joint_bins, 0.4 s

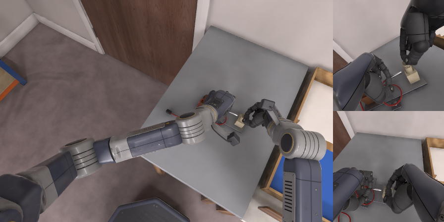R joints 24 44 -51 72 42 -61 42, 609 -50 831, -10 55 -83, 98 -7 -17, 0, tips 17 39 106, 20 51 108, 7 44 67, -10 41 60, -22 40 55. L joints 15 33 -59 78 -7 -50 58, 611 6 801, 30 -20 -93, -95 -3 -30, 0, tips 18 -38 106, 19 -51 108, 7 -45 63, -10 -43 56, -22 -42 51. Torso joints 547. Base. Camera 265 -7 1493, 31 25 -92, 55 -84 -4

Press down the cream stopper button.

128 124 128 123 127 134 124 0 128 128 128 128 128 128 128 128 128 128 128 128 128 128 128 123 132 128 125 130 127 126 0 128 128 128 128 128 128 128 128 128 128 128 128 128 128 128 128 128 128 128
